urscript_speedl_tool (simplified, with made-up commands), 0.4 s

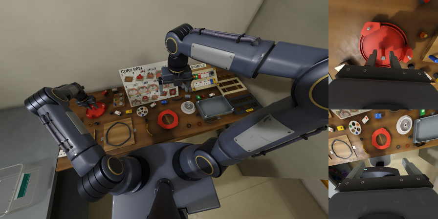R 47 401 334, 0 100 0, 99 0 16, 110. L -558 747 446, 0 100 0, 96 0 27, 36. Base. Camera 1588, 0 87 50, 100 0 0

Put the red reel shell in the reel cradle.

right: speedl(in_tool([0.000, 0.000, 0.000, 0.00, 0.00, 0.00]), a=5)
right: rq_move(0)
left: speedl(in_tool([0.000, 0.000, 0.000, 0.00, 0.00, 0.00]), a=5)
left: rq_move(237)
set_base([0.000, 0.000, 0.000])
